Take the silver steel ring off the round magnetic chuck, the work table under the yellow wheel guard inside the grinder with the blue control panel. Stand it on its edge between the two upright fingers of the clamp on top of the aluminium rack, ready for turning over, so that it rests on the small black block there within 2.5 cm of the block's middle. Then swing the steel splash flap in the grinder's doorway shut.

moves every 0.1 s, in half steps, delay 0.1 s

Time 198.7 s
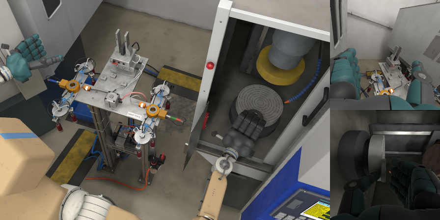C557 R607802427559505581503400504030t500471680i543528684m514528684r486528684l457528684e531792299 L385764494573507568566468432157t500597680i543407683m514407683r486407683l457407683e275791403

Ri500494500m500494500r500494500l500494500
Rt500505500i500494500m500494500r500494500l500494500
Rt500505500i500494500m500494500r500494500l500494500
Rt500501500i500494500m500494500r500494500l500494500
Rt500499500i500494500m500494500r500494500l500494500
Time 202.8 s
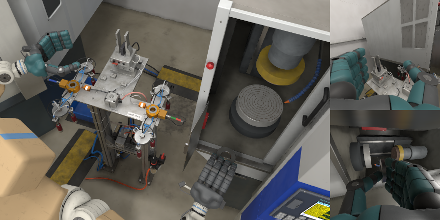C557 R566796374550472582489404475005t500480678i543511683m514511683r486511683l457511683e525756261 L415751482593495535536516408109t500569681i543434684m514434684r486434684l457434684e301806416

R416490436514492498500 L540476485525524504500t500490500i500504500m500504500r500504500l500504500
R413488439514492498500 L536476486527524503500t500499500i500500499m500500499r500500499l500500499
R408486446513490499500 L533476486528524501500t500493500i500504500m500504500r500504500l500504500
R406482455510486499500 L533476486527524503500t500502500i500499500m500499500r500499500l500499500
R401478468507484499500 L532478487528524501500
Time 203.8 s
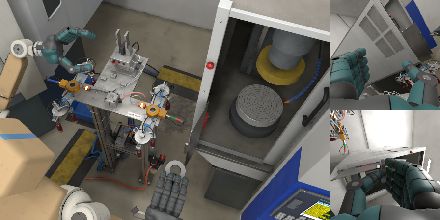C557 R515787360527459587500409458005t500480678i543511683m514511683r486511683l457511683e498763237 L435739474598491483493566425104t500566681i543436684m514436684r486436684l457436684e332798434

R445470582500474500500 L513478491526522496500
R456468588500474500500 L510478491526522496500
R464466594499476501500 L508476490527524494500
R471466593497478503500 L506476489526524493500
R474460594497478506500 L505476488525522491500
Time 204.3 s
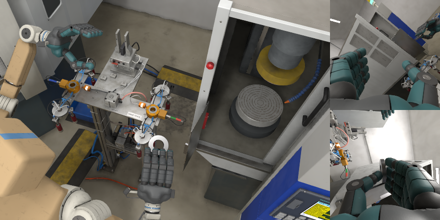C557 R504780382510460591510409459005t500480678i543511683m514511683r486511683l457511683e505773245 L438734471592493462483581445104t500566681i543436684m514436684r486436684l457436684e341790439

R480458594494480508500 L504476486526522490500
R482454594492480512500 L504474486526524490500
R485450591491480517500t500519493m500486493r500486493 L505474485523524490500
R486446586489480523500 L505472482525524489500
R486442577490480528500 L504470480523524487500
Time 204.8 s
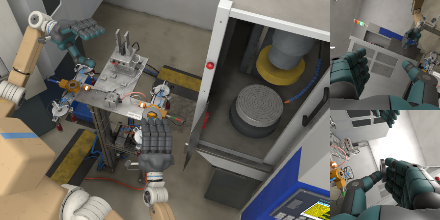C557 R500768411496467594532410470005t500480678i543510683m514511683r486511683l457510683e524781269 L440728467579496439483595472104t500566681i543436684m514436684r486436684l457436684e354773445

R484442563490482528500 L503470479522522488500
R483444553491482529500 L502474482518518490500
R481446544491482532500 L501478483513514491500
R481448536491484532500 L499484487510510493500
R479450530491486529500 L498490491
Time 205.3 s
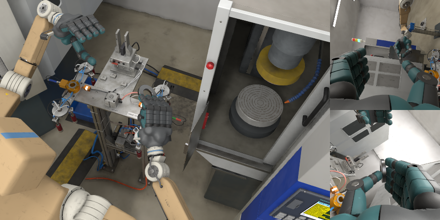C557 R496755427488474596560422486005t500480679i543510683m514510683r486510683l457510683e533778286 L441722463568500427490599490104t500566681i543436684m514436684r486436684l457436684e362762446

R479452524493486531500
R478452520491486532500 L494498497500500500500
R476452519491486532500
R475454517491484532500 L497496497
R472456514491484532500
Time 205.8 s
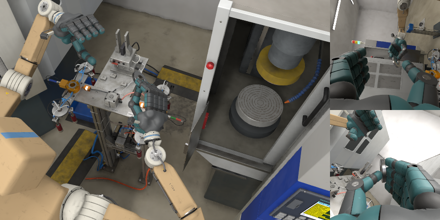C557 R490744434483478596582443502005t500480679i543510683m514510683r486510683l457510683e537778298 L441722463567500426490599490104t500566681i543436684m514436684r486436684l457436684e363761446

R467454511490484531500
R463454509489484529500
R459454508486482526500
R452456506485480525500
R450456504485480525500
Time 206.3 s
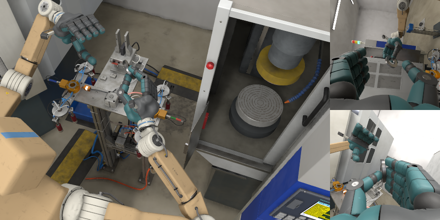C557 R481735438474484595592466520005t500480679i543510683m514510683r486510683l457510683e538778310 L441722463567500426490599490104t500566681i543436684m514436684r486436684l457436684e363761446

R447458504483480523500
R446460503482478519500
R446462500482476516500
R452466500481476515500
R459470499484478512500
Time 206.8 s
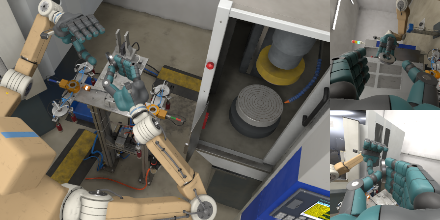C557 R465725440455496589589492545005t500479679i543510683m514510683r486510683l457510683e538777332 L441722463567500426490599490104t500566681i543436684m514436684r486436684l457436684e363761446

R469476498488484508500
R477482499491488505500
R487488498
R494492497
R497494497501500501500
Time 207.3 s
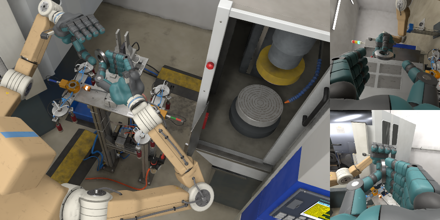C557 R460722441447500585585499553005t500479679i543510683m514510683r486510683l457510683e537776340 L441722463567500426490599490104t500566681i543436684m514436684r486436684l457436684e363761446

hold
L497496494
L508494485501504499500
L523494474501506499500
L533494465501508499500
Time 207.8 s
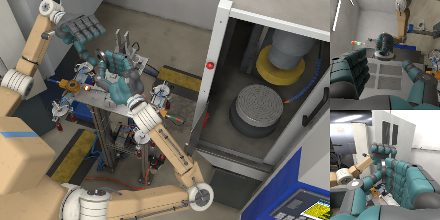C557 R460722441447500585585499553005t500479679i543510683m514510683r486510683l457510683e537777340 L444722461566500425490599491104t500566681i543436684m514436684r486436684l457436684e365761446

L532494463501508499500
L527494462500506497500
L525494462t500499500i500503500m500503500r500503500l500503500
L520496468501500499500t500496500i500505500m500505500r500505500l500505500
L511496477
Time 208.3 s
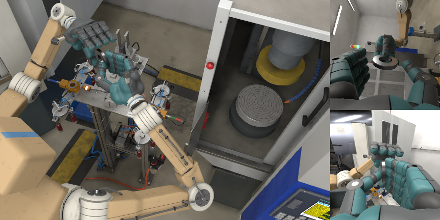C557 R460722441447500585585499553005t500479679i543510683m514510683r486510683l457510683e536777340 L453721451562500422491599493102t500566681i543438684m514438684r486438684l457438684e372763443

L504496486
Lt500495500i500502500m500502500r500502500l500502500
Lt500499500i500501500m500501500r500501500l500501500
Rt500519494m500486493r500486493l500490496 Lt500496500i500502500m500502500r500502500l500502500
Lt500488499i500506500m500506500r500506500l500506500
Lt500496500i500505500m500505500r500505500l500505500
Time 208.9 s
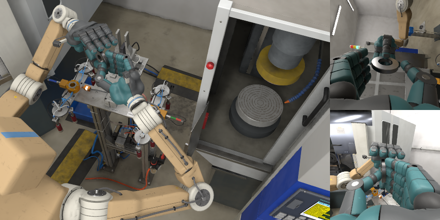C557 R460722441447500585585499553005t500479679i543510683m514510683r486510683l457510683e536777340 L454721450562500422491599493094t500561681i543442684m514442684r486442684l457442684e372764443

Lt500493500i500509500m500509500r500509500l500509500
Lt500495500i500512500m500512500r500512500l500512500
Li500510500m500510500r500510500l500510500
Lt500495500i500505500m500505500r500505500l500505500
Lt500494500m500501500
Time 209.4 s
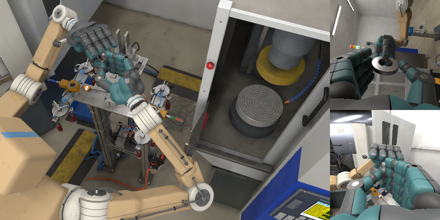C557 R460723441447500585585499553005t500479680i543510683m514510683r486510683l457510683e536777340 L454721450562500422491599493074t500554681i543454684m514454684r486454684l457454684e372764443

Lt500483498i500506499m500505499r500506499l500506499
Lt500473494i500510498m500510498r500510498l500510498
Lt500472494i500511498m500511498r500511498l500511498
Lt500471494i500513498m500513498r500513498l500513498
Lt500473495r500513498l500513498
Lt500474495i500513498m500513498
Lt500475495i500512498r500512498l500512498
hold
Lm500512498
Lt500476496
hold
L494496497
L493494495
